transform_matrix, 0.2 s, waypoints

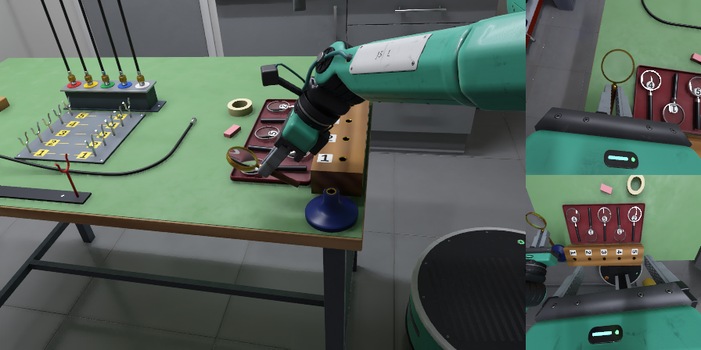R 578 -4 293, 0 0 -100, 0 -100 0, 110. L 642 243 84, 62 -4 -78, -17 -98 -8, 9. Camera 567 851 517, 11 -80 -59, -99 -7 -10
right matrix: 1.000 -0.001 -0.003 0.578 -0.001 -1.000 -0.001 -0.004 -0.003 0.001 -1.000 0.293; gripper: 0.110
left matrix: 0.764 -0.168 0.622 0.642 -0.180 -0.983 -0.043 0.243 0.619 -0.079 -0.781 0.084; gripper: 0.009

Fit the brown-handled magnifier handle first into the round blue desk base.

right matrix: 1.000 -0.001 -0.001 0.578 -0.001 -1.000 -0.001 -0.004 -0.001 0.001 -1.000 0.294
left matrix: 0.653 -0.148 0.743 0.632 -0.171 -0.984 -0.046 0.246 0.738 -0.097 -0.668 0.095; gripper: 0.000
